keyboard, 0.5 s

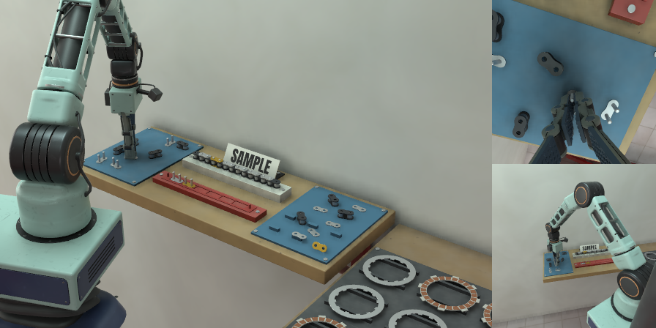R -296 938 1859, 0 100 0, -9 0 -100, 5. Base. Camera 1846, 0 47 89, 100 0 0

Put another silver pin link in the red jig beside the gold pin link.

> d15 r32 s15 e2
